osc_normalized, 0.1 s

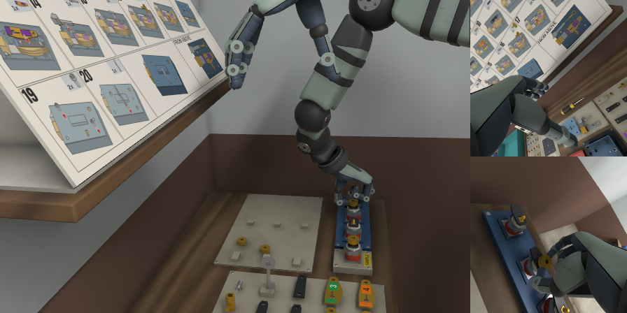R 337 -433 851, 0 1 -100, -97 -22 0, 12, tips 15 22 90, 15 55 92, 5 38 54, -8 36 49. L 488 22 1233, 0 0 -100, -100 0 0, 81, tips 13 10 103, 18 -89 104, 3 -89 105, -11 -90 102. Base. Camera 494 501 1320, 10 -93 -34, -99 -9 -6

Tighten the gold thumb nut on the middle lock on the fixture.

[0.000, 0.000, 0.000, -0.002, 0.001, 0.333, 0.54, 0.000, 0.009, -0.007, 0.000, 0.000, 0.000, 0.000, 0.000, 0.000, 0.000, 0.000, 0.000, -0.002, -0.001, 0.001, 0.000, 0.000, 0.000, -1.00, 0.000, 0.000, 0.000, 0.000, 0.000, 0.000, 0.000, 0.000, 0.000, 0.000, 0.000, 0.000, 0.000, 0.000, 0.000]
